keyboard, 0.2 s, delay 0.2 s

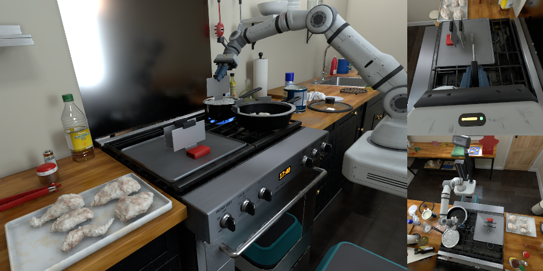R 53 150 1134, -51 71 -48, -70 -1 71, 13. Base. Camera 1331, -2 35 94, 100 7 0

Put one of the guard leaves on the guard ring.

> d33 f1 w37 q1 x13
